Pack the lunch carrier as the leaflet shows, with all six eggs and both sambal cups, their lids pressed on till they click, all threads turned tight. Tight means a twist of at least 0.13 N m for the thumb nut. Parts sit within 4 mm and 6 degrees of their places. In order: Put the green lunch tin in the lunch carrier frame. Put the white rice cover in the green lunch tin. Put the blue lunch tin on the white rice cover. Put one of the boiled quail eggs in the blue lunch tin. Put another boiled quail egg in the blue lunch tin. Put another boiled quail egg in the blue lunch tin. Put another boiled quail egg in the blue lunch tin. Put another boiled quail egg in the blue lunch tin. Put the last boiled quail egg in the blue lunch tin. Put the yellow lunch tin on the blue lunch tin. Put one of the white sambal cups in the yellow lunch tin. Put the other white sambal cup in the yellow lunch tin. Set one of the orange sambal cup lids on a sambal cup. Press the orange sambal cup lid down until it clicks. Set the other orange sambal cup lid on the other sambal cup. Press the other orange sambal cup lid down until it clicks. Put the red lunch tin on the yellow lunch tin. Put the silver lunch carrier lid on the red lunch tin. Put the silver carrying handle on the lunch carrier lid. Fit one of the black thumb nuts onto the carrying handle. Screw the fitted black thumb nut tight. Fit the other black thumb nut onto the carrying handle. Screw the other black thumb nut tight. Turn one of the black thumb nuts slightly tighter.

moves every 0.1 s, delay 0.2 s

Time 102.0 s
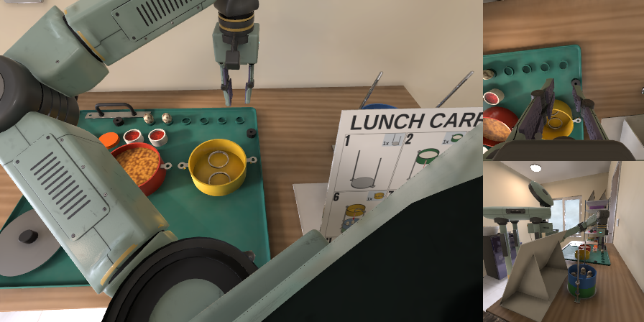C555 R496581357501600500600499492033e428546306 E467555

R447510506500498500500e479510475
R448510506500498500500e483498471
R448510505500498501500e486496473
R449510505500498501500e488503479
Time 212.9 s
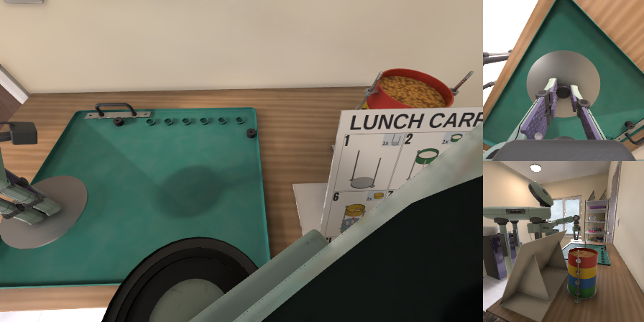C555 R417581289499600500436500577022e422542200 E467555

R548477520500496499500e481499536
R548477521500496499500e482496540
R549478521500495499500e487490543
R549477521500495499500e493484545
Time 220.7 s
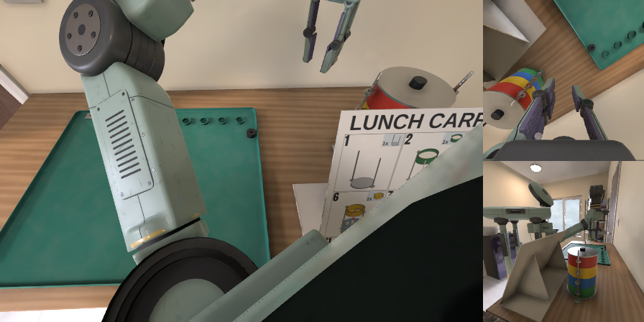C555 R534551348507600503423503564030e456537322 E467555

R447516509500511500500e460505471
R446516510500511500500e463506471
R447516510501510500500e467508472
R447516509501510500500e470507471
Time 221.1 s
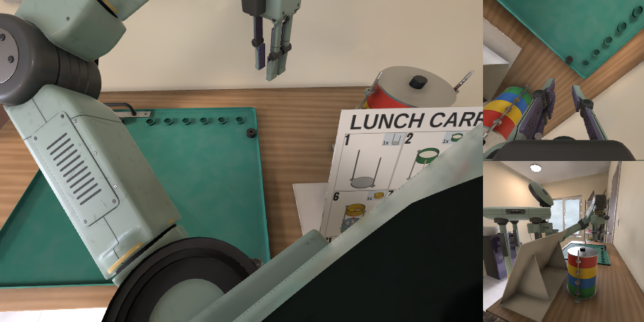C555 R511558352508600502434503575030e437538310 E467555

R448517509501510500500e474507472
R446517510501511500500e477504471
R447517509501511500500e480505473
R448516509501510500500e483509478
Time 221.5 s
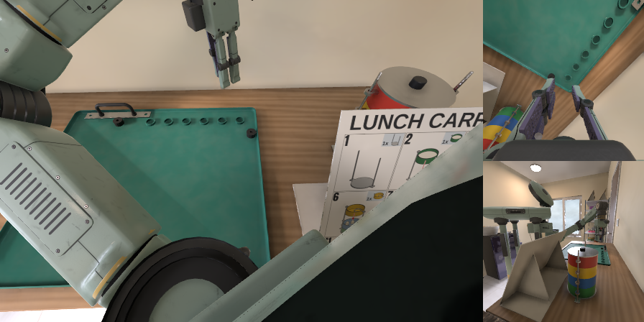C555 R489565356509600502446503584030e423542298 E467555

R448516509500510500500e486505478
R446516510501511500500e487506480
R446516509501511500500e489504481
R448517509501510500500e492503485
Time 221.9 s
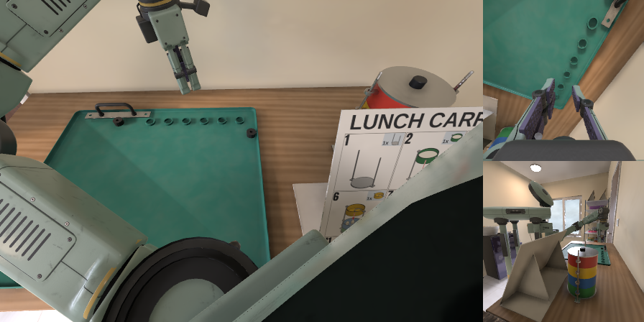C555 R469571359510600502457503590030e416545288 E467555

R447517510501510500500e493507489
R447516510501511500500e494510493
R448516509501511500500e497503494
R448516509501510500500e498502496
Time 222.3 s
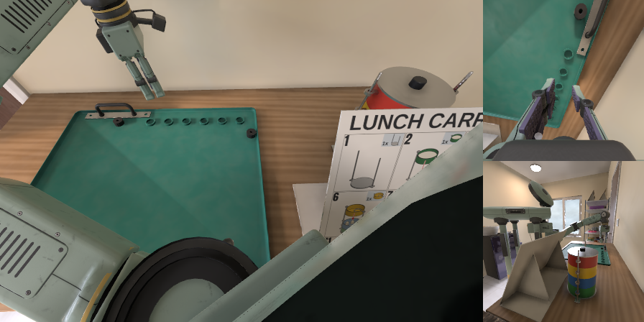C555 R443579364511599501474502596030e412547281 E467555

R449515509502510500500
R453515509502509500500
R462513507501508500500
R476508505501505501500
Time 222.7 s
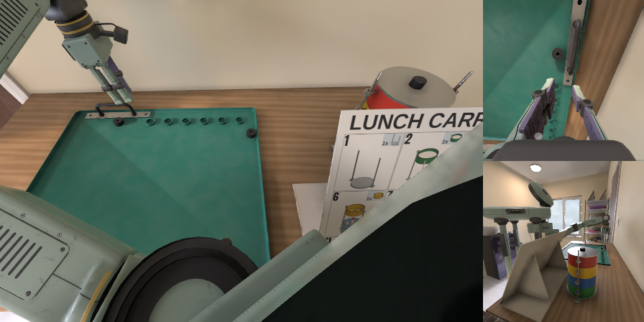C555 R421586367512599501489501599030e410550280 E467555

R487504504501503501500
R495501502
hold
hold
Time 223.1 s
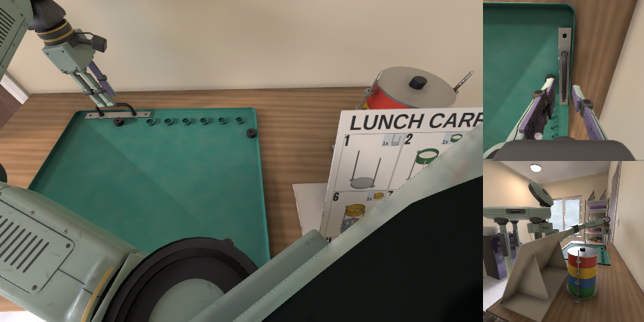C555 R410590369512599501497500600030e410553282 E467555

hold
hold
hold
hold
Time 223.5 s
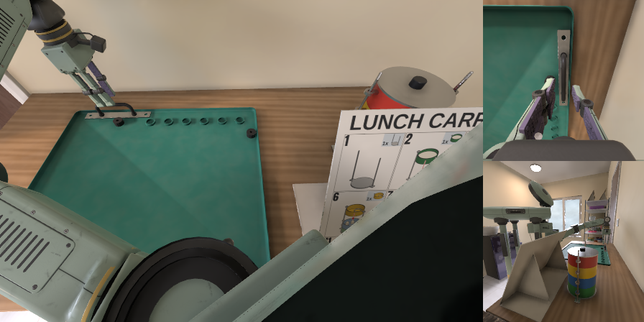C555 R409590370512599501497499600030e410553282 E467555

R501507501
R501514501499500500500
R500520500
R500522500
R500517500
R500510500
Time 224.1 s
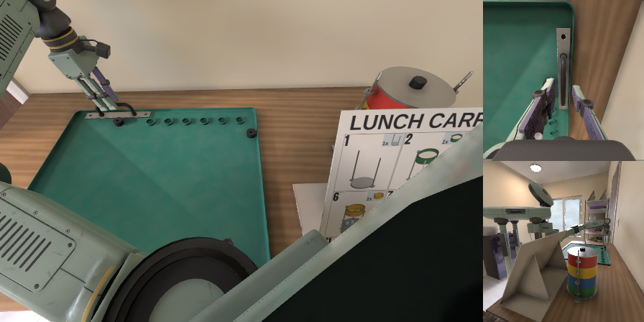C555 R409595370512599500497500600030e410555282 E467555

R500505500
hold
hold
R500500500500500500470
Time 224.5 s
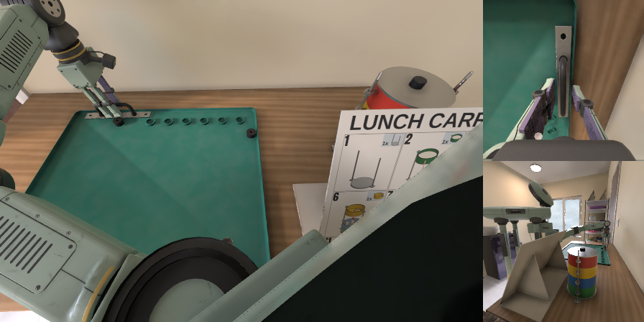C555 R409600370512599500497500600030e409558282 E467555

hold
hold
hold
hold
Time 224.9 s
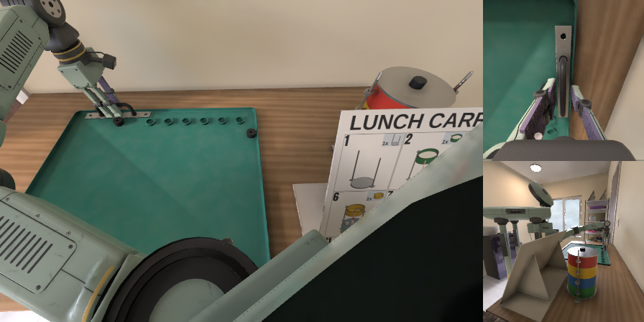C555 R409600370512599500497500600023e409558282 E467555

hold
hold
hold
hold
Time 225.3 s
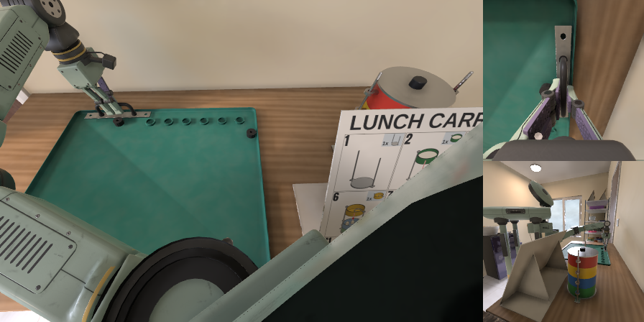C555 R409600370512599500497500600008e409558282 E467555

hold
R500490500
R500479500
R503470499
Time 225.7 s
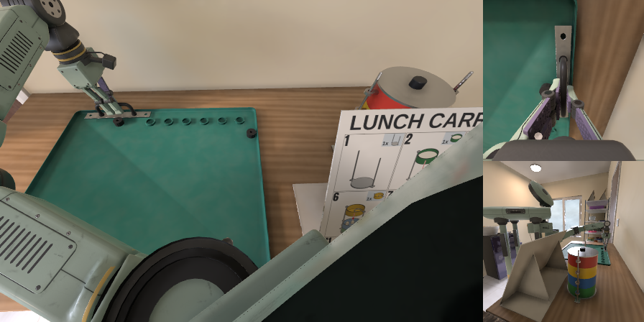C555 R409600370512599500497500600008e409558281 E467555

R508467498
R521467496
R535466493
R544467491
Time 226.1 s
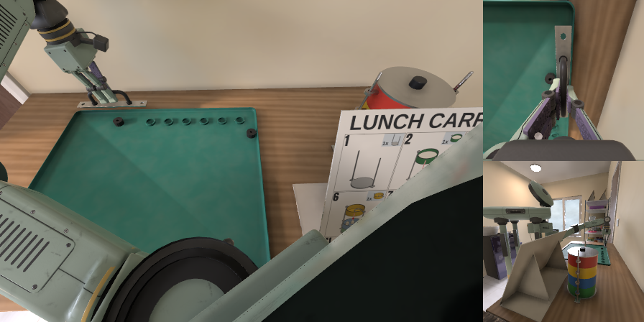C555 R411588369512599500497500600008e411553282 E467555

R547469490
R548474488
R551478486
R551481485
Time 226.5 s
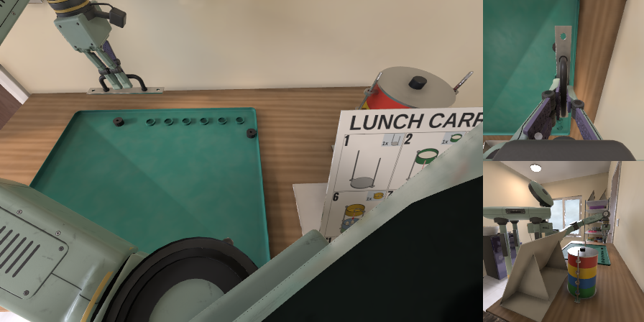C555 R427576366511599501497500600008e412545281 E467555

R552483484
R553485484
R553487483
R552488483
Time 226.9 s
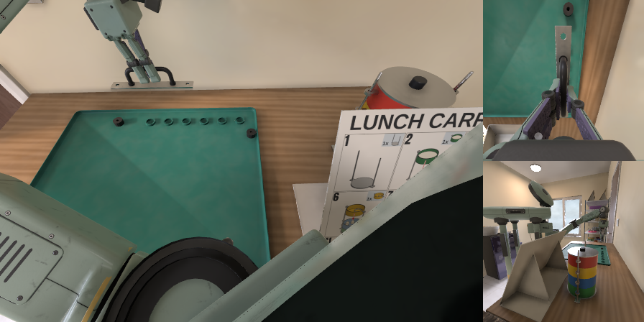C555 R452567359511599501497500600008e415539280 E467555

R553488483
R552489483
R553490482500501499500e511494515
R553490482e512496518
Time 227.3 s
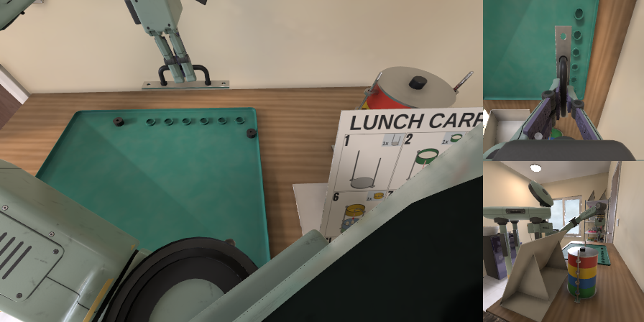C555 R474562352511599500497500600008e418533281 E467555

R554491482e514498524
R553491482e517498526
R554491481e520499530
R553491482e524498530
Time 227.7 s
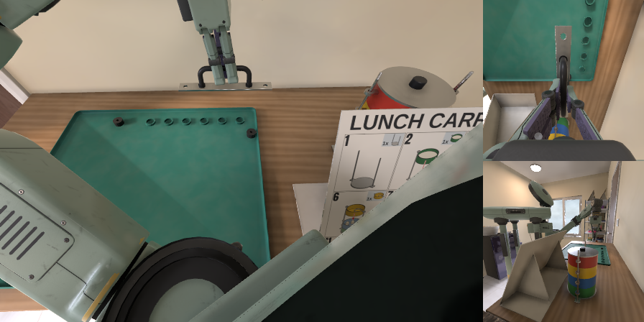C555 R496558344512599501498500600008e424530288 E467555

R554491483e528498532
R553491485e533496531
R554491486e537496532
R554492488e541498532
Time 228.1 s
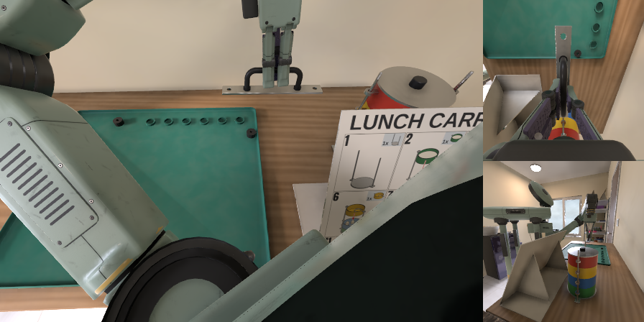C555 R519554336512599500498500600008e434529301 E467555

R555492489e546502534
R555493490e549499528
R554493492e551500524
R556492493e554497519
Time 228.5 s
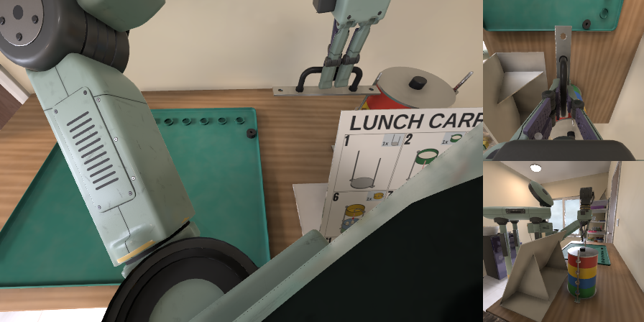C555 R539551332512599500498500600008e452528315 E467555

R556493495e553494512
R555493496501501499500e556499511
R555493498e557501508
R556495500
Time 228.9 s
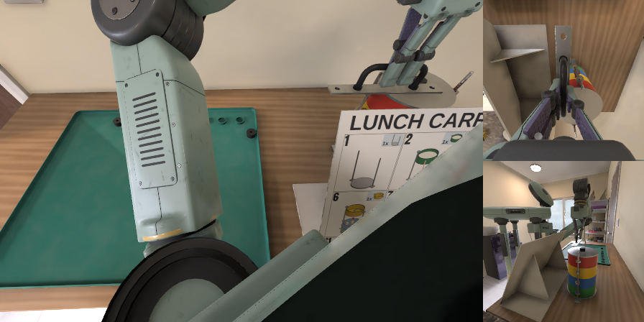C555 R565548328511599500498500600008e474526323 E467555

R556495501
R552494503
R546495504
R534497504
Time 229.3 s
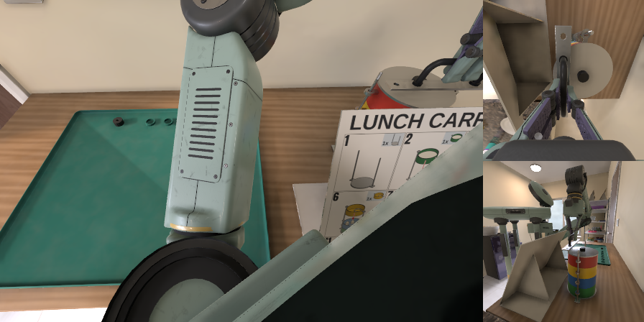C555 R589545328512599500499500600008e498526324 E467555

R520498503
R508498503
R502499502
R500500501
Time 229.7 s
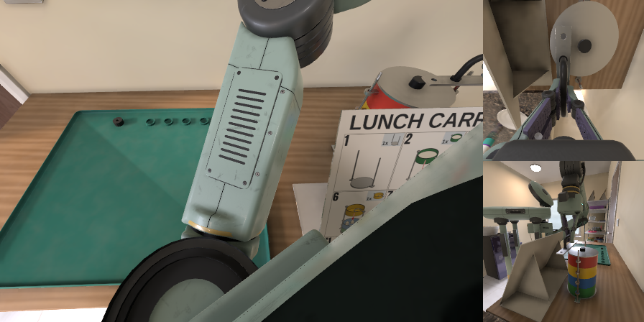C555 R601544329512599500499500600008e514525320 E467555

hold
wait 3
R494500503
R488500506
R477500512500501500500
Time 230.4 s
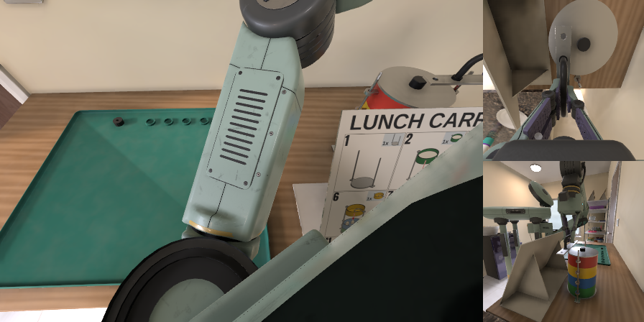C555 R602544329512599501499500600008e515525320 E467555

R470500516
R468500517
R474500513500500501500
R482500509
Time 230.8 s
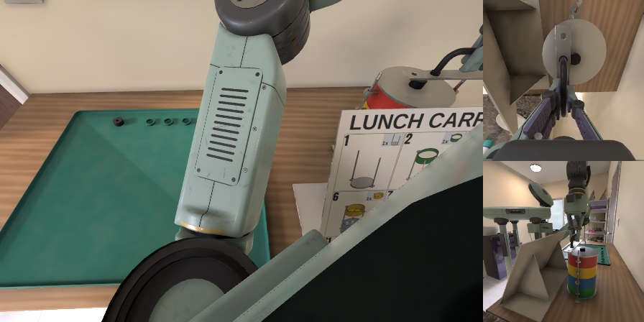C555 R593544334513599501500499600008e506525322 E467555

R490500505
R495500503
hold
hold
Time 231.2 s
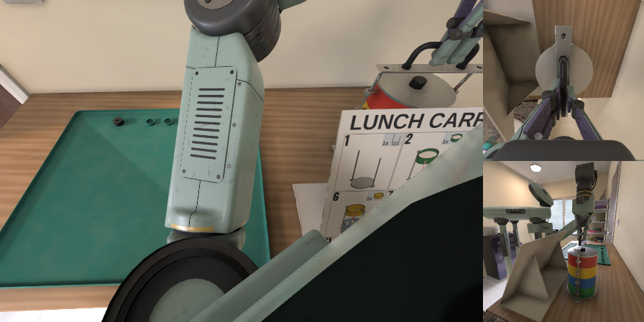C555 R585544338512599501500499600008e499526324 E467555

hold
R500501500
R500503500
R500505500
R500505500
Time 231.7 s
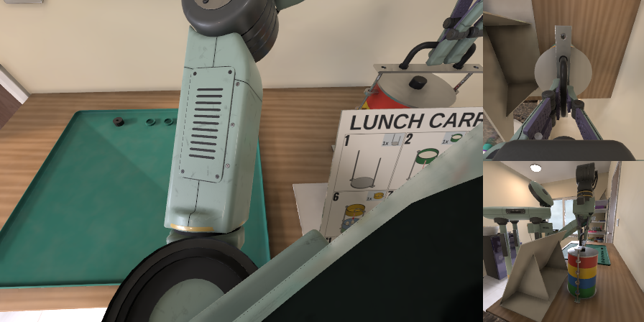C555 R584545339512599501500499600008e499526324 E467555

R500505500
R500506499500500499500
R500506499
R500505500
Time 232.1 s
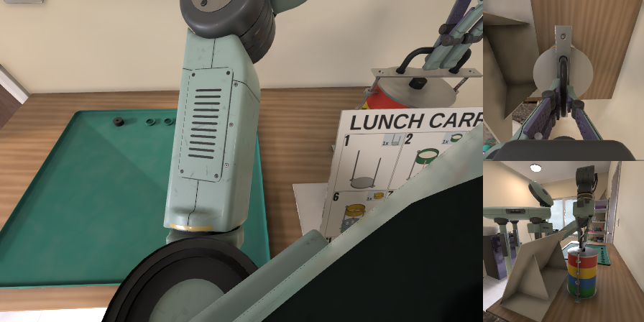C555 R585547339512599501500499600008e498527324 E467555

R501505501
hold
R500501500501500500500
R500500500500500500500
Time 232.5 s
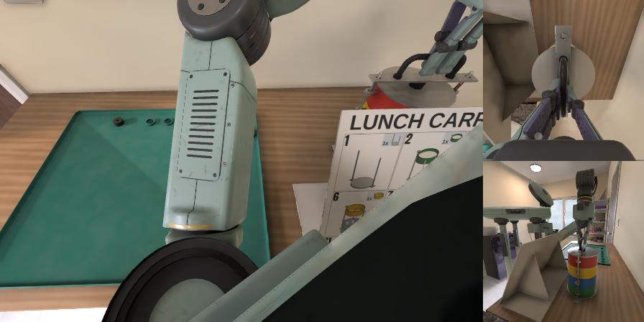C555 R585549338513599501500499600008e497528325 E467555

hold
hold
hold
hold
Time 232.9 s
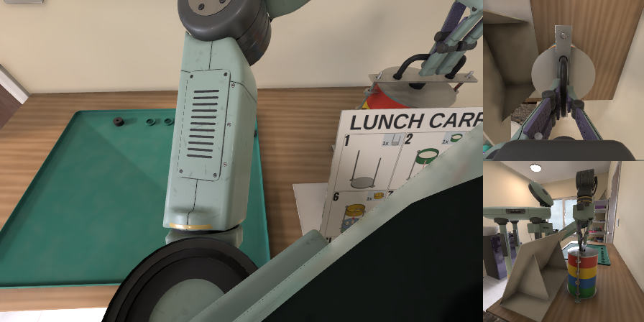C555 R585549338513599501500499600008e497528325 E467555

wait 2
R501500500501500500500
R502500500
hold
R501501499
R500502499
R498502499
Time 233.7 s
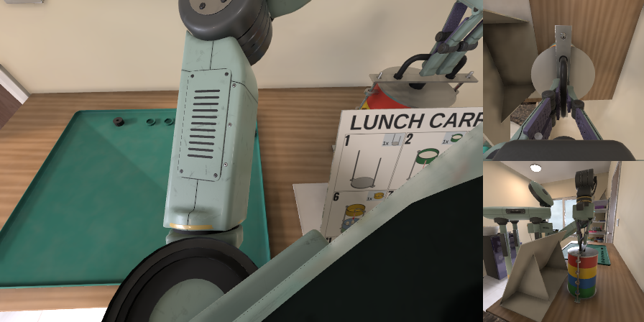C555 R585549338512599502500498600008e497528325 E467555

R497502499
R497501500
R498501502
hold
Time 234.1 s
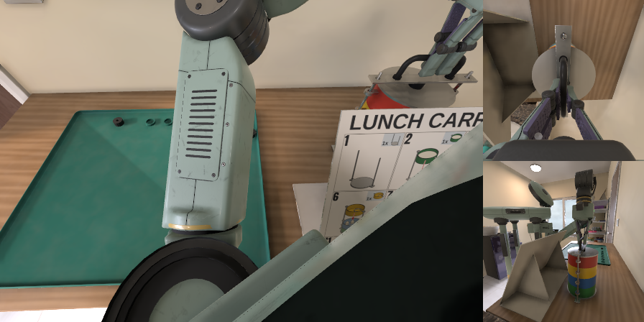C555 R585549338513599502500498600008e496528325 E467555

R500501502
R501501502
R501501501
R501501499
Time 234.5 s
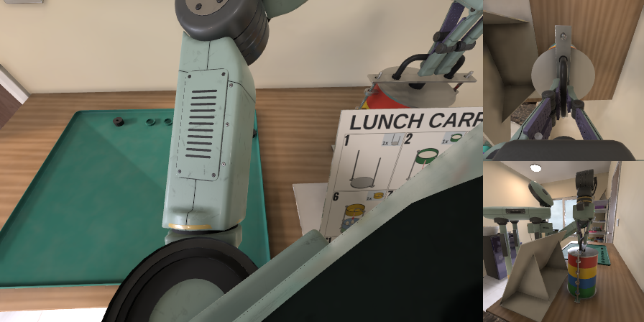C555 R584549339513599502500498600008e496528325 E467555

hold
hold
R501502500500500500520
hold
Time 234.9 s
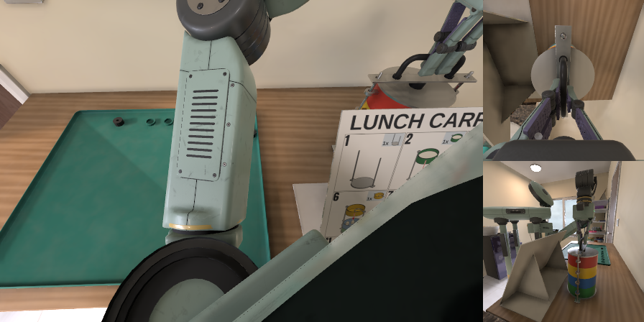C555 R585549339512599502500498600008e497528325 E467555

R500501500
hold
hold
hold
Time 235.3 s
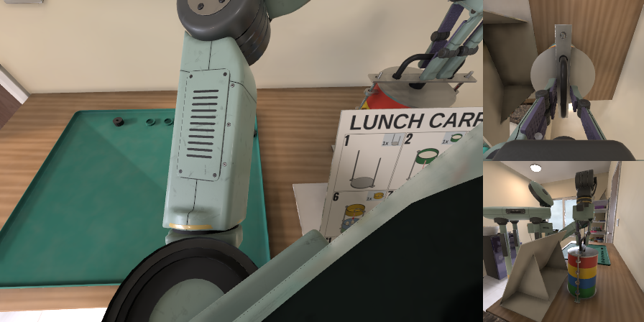C555 R585550339512599502500498600023e497528325 E467555

hold
R493499500
R483498499
R467496499
R454494500
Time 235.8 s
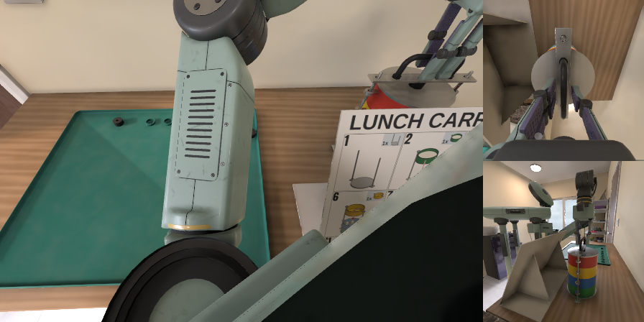C555 R583550339512599502500498600028e495528325 E467555

R448495500
R448498500
R450504501499501501500
R448509503499500502510
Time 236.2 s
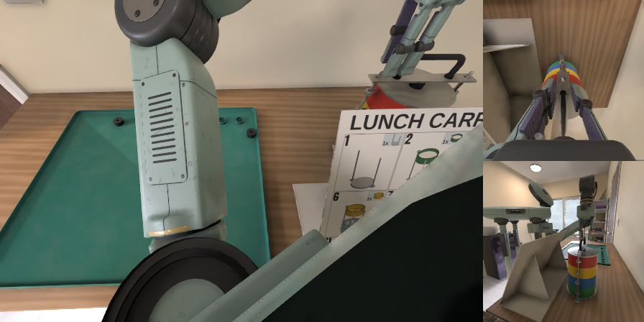C555 R566548338513599502499498600028e479528325 E467555

R447512505499500502500
R447513507499500502500
R446515508499500502500
R447515508499500502500e457510480
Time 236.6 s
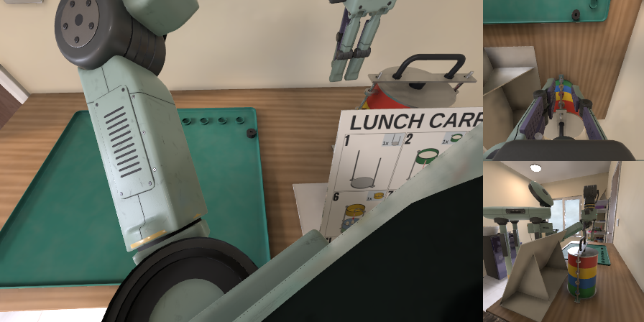C555 R542551340512599502500498600028e460533322 E467555

R448515508e459508477
R447515508499500502500e459504471
R446516508e462505470
R447516508500500502500e465501466
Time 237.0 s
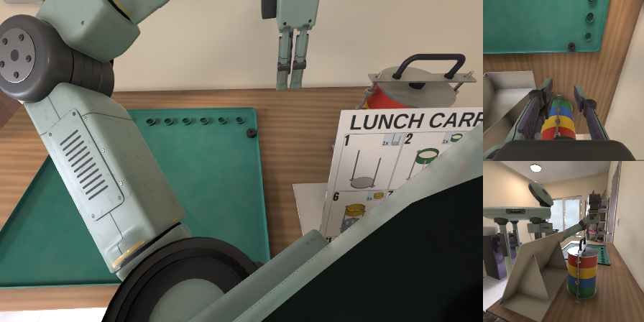C555 R520558343510599501500499600038e442539315 E467555

R447516509500500502500e469504468
R449515509500500502500e474505470
R448516509e476503468
R446516508500500502500e478505470
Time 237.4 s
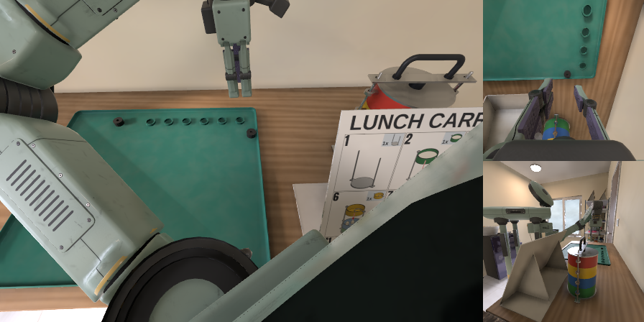C555 R497564347508600501500499600038e426541301 E467555

R447515508500500502500e482501470
R448516509500500502500e485500471
R448516508
R449515508500500502500e488508480
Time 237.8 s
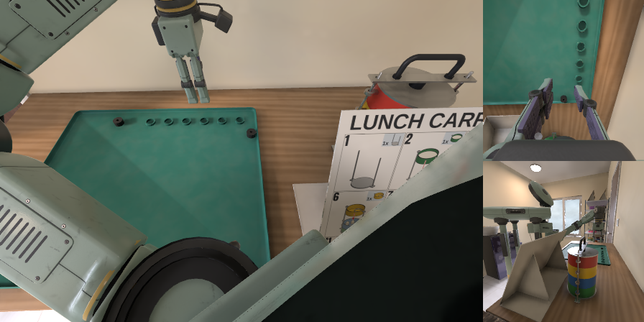C555 R475571350506600500500500600038e417543288 E467555

R448516509e491501479
R448516509500500502500e493500481
R448515508500500502500
R447516508
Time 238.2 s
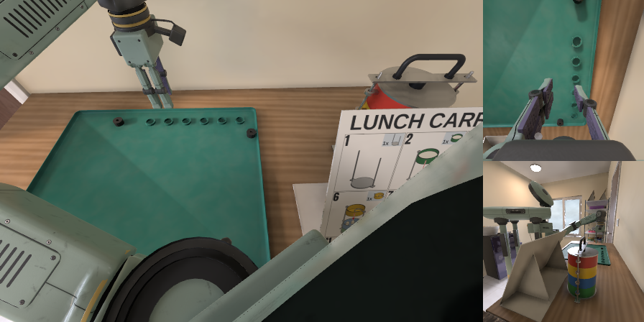C555 R453578354504600500500500600038e412545278 E467555

R447516509500500502500e495507492
R448516509e498497491
R451514508500499502500e499497494
R455513507500499502500
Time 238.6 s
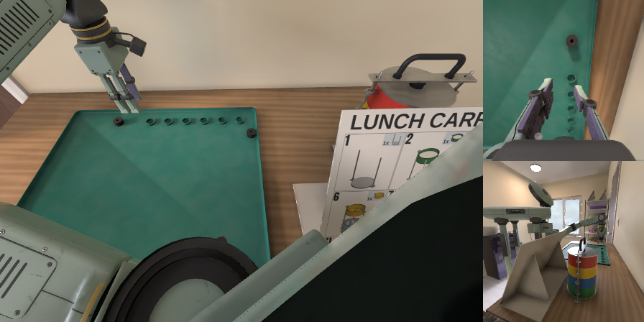C555 R430585358503600500501500600038e409548273 E467555

R465511506
R478507505
R490502503
R496501501
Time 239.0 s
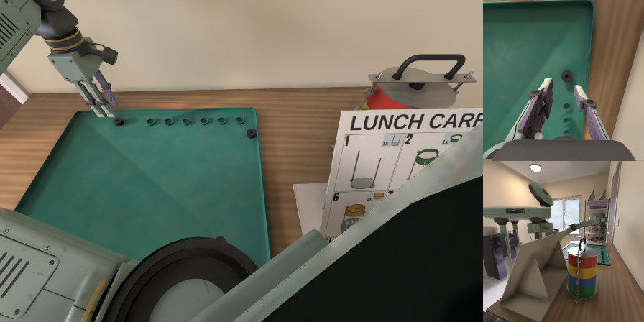C555 R413590360501600499500501600038e408549272 E467555

hold
hold
hold
hold
hold
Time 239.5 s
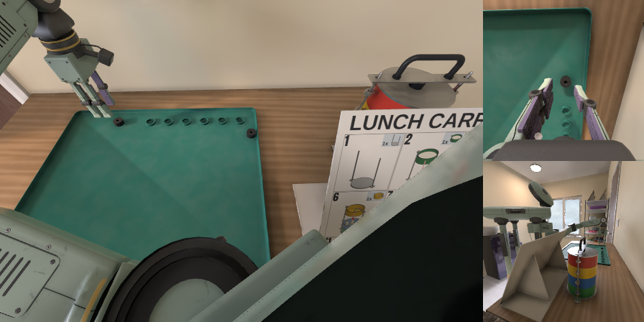C555 R411591360501600499500501600038e408550273 E467555

R502508502
R502517503501500501500
R502525504
R501527502
R501522501
